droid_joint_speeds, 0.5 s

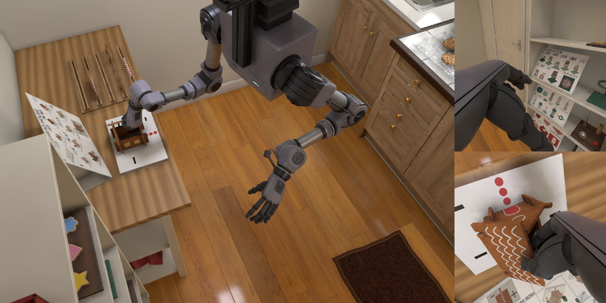R joints -3 9 112 -2 -85 -101, 434 -400 145, 43 -72 -55, 11 65 -75, 2, tips 15 38 125, 21 56 125, 5 55 125, -12 43 56, -28 40 51. L joints -52 8 138 -35 -28 90, 297 301 244, 63 -29 -72, -63 -74 -25, 96, tips 15 12 123, 26 -105 124, 5 -106 125, -16 -106 122, -40 -102 103. Torso joints 713. Base. Camera 738 749 1425, -35 -47 -81, -79 61 -1

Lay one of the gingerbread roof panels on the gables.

[0.00, 0.00, 0.00, 0.00, 0.00, 0.00, 0.81, 0.000, -0.027, 0.003, 0.002, 0.022, 0.003, 0.000, 0.021, 0.003, 0.000, -0.002, 0.008, 0.000, -0.002, 0.006, 0.00, 0.00, 0.00, 0.00, 0.00, 0.00, 0.00, 0.000, 0.000, 0.000, 0.000, 0.000, 0.000, 0.000, 0.000, 0.000, 0.000, 0.000, 0.000, 0.000, 0.000, 0.000, 0.000, 0.000, 0.000, 0.000]
